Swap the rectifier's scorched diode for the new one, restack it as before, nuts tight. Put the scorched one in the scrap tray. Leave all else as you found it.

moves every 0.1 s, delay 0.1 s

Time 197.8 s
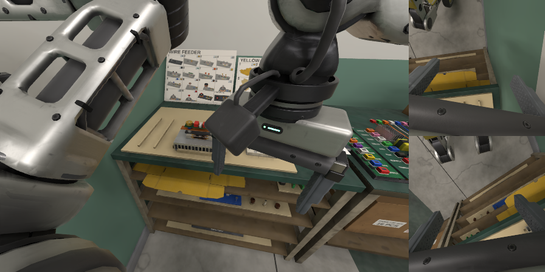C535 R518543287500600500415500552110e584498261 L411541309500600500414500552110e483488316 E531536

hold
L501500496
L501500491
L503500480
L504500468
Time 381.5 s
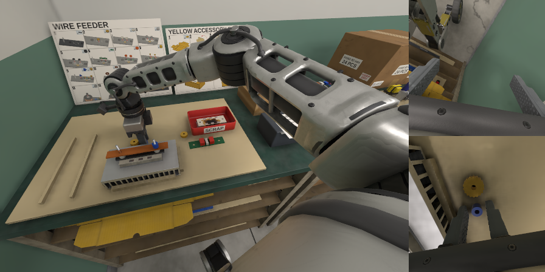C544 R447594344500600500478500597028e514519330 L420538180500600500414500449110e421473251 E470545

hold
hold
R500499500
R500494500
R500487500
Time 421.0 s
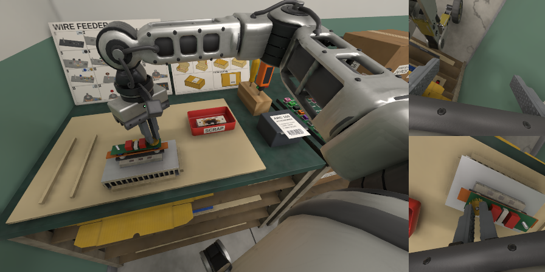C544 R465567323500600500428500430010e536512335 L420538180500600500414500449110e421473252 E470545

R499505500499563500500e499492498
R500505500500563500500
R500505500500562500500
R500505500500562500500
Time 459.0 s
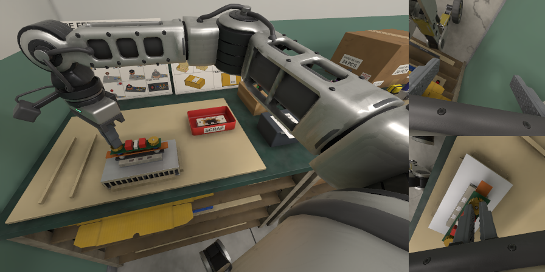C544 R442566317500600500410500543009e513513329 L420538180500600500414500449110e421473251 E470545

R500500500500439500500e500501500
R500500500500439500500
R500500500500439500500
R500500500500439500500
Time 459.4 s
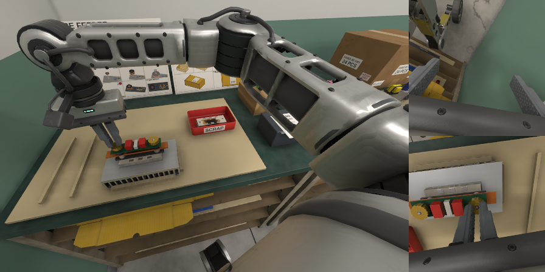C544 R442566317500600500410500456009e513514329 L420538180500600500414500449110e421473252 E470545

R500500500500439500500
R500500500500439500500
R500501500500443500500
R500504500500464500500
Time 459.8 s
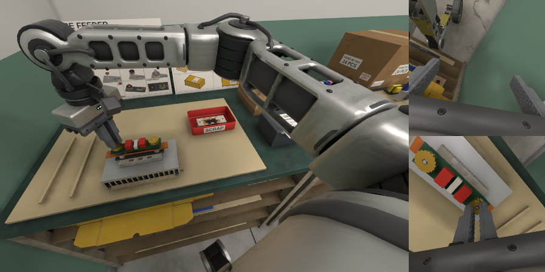C544 R442566317500600500477500403009e513516329 L420538180500600500414500449110e421473252 E470545

R500506500500490500500
R500505500500522500500
R500505500500548500500
R500505500500560500500
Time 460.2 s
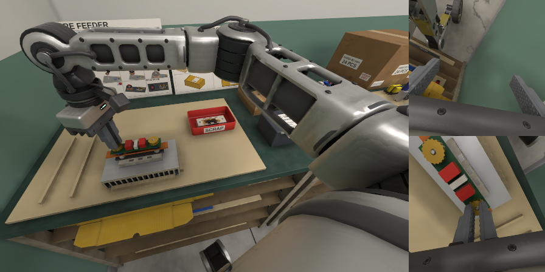C544 R442567318500600500466500406009e513517329 L420538180500600500414500449110e421473252 E470545

R500505500500562500500e501497500
R500505500499562500500e501495500
R500505500499562500500
R499505500500563500500
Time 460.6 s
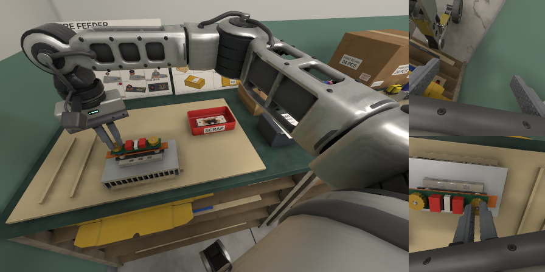C544 R442567318500600500410500457010e513515329 L420538180500600500414500449110e421473252 E470545

R499505500500563500500
R499505500500563500500
R499505500500562500500
R499505500500562500500
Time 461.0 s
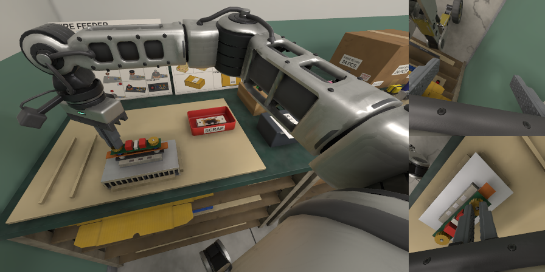C544 R442567317500600500410500544010e513514329 L420538180500600500414500449110e421473252 E470545

R499505501500562500500
R499505501500563500500
R500505501500563500500
R500505500500563500500e501494499
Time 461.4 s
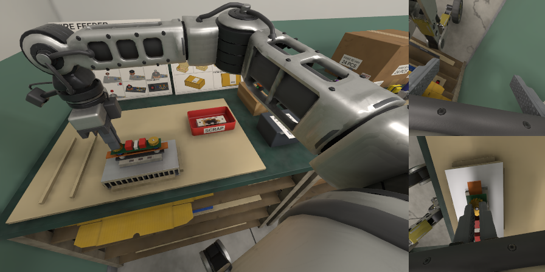C544 R442567317500600500490500599009e513512329 L420538180500600500414500449110e421473252 E470545

R500505501500562500500
R500505501500562500500
R500505501500563500500
R500505501500563500500
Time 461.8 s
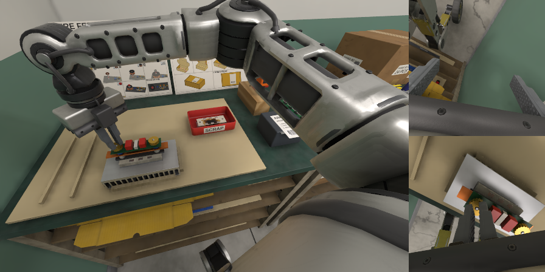C544 R442567317500600500571500570009e513509328 L420538180500600500414500449110e421473252 E470545

R500505501500562500500
R500505501500562500500
R500505501500563500500
R500505501500563500500e499491497
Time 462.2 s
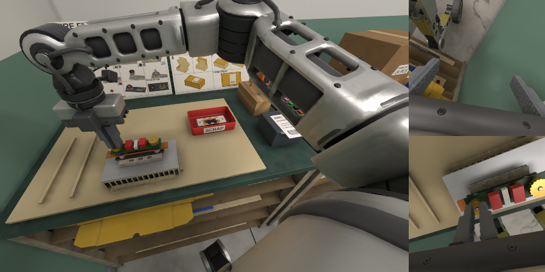C544 R442567317500600500599500488009e513506327 L420538180500600500414500449110e421473252 E470545

R500505501500563500500
R500505501500562500500
R500505501500558500500
R500501500500538500500
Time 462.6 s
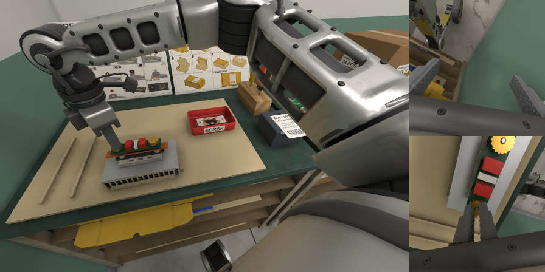C544 R442567317500600500563500422010e513503326 L420538180500600500414500449110e421473252 E470545

R500498500500512500500
R500498500500480500500
R500498500500455500500
R500500501500445500500
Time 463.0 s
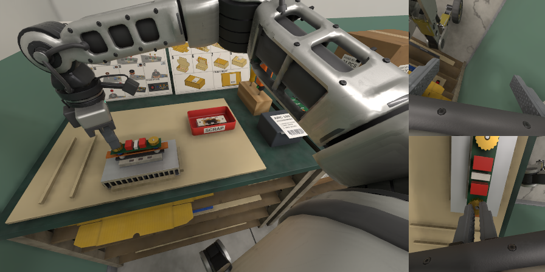C544 R442566317500600500570500429009e513503326 L420538180500600500414500449110e421473252 E470545

R500500500500443500500
R500500500500442500500
R500500500500442500500
R500500501500442500500
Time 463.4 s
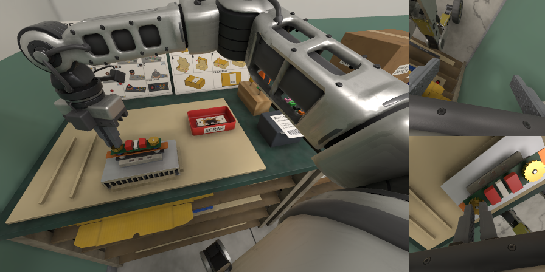C544 R442567317500600500600500495009e513506327 L420538180500600500414500449110e421473251 E470545

R500500500500442500500
R500500500500442500500
R500500500500442500500
R500500500500442500500
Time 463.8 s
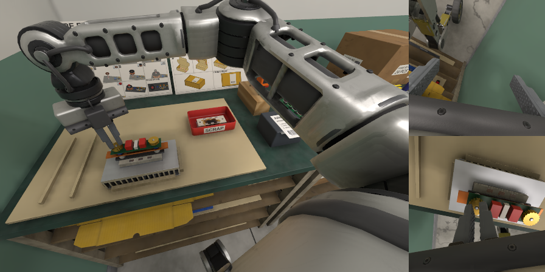C544 R442566317500600500562500579009e513510328 L420538180500600500414500449110e421473251 E470545

R500501500500442500524
R500500500500441500500
R500500500500440500500e502503501
R500500500500439500500
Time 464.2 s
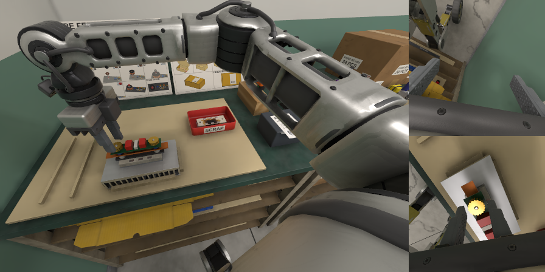C544 R442566317500600500480500598033e513512329 L420538180500600500414500449110e421473251 E470545

R500500500500443500500
R500500500500464500500
R500500500500486500500
hold
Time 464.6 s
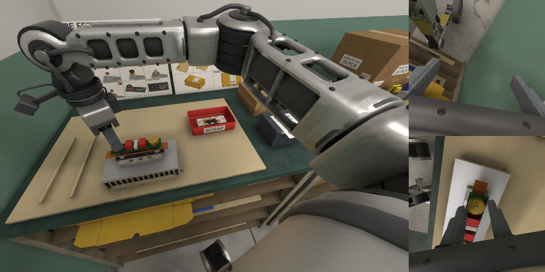C544 R442566318500600500432500573033e513513329 L420538180500600500414500449110e421473251 E470545

hold
R500503499
R499505499
R499507500
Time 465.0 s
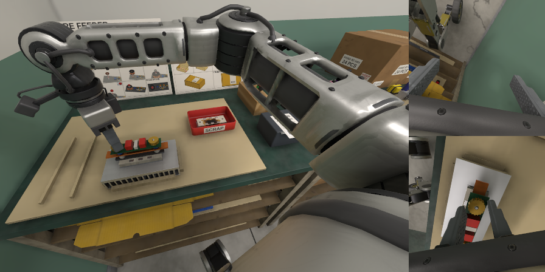C544 R442567317500600500432500573033e513513329 L420538180500600500414500449110e421473251 E470545

R500507500
R501506500
R500504500500500500467
hold
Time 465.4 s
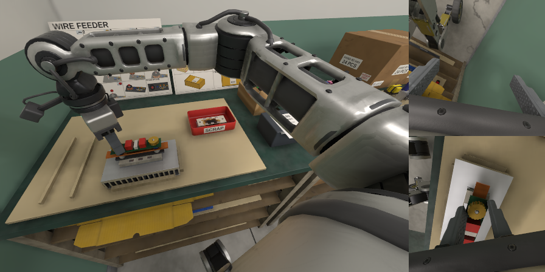C544 R442570317500600500432500573026e513515329 L420538180500600500414500449110e421473251 E470545

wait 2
R500501500
R500505500
R500509500500504500500
R500509500500520500500
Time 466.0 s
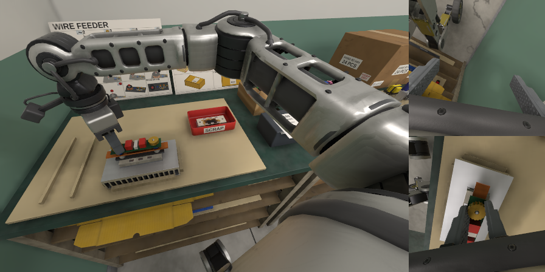C544 R442570317500600500433500574025e513515329 L420538180500600500414500449110e421473252 E470545

R500509500500537500500
R500509500500546500500
R500509500499548500500
R500509500499548500500
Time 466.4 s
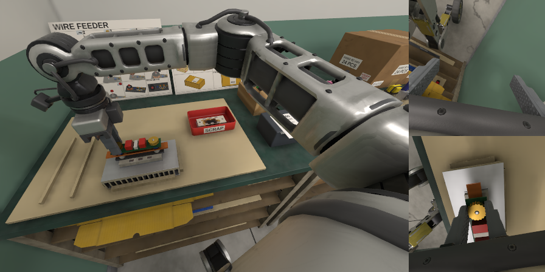C544 R442570317500600501478499598025e513514329 L420538180500600500414500449110e421473252 E470545

R500509500500545500500e499496499
R500504500500529499500e500496499
R500499500499512499510e500496499
R500498500499503500509
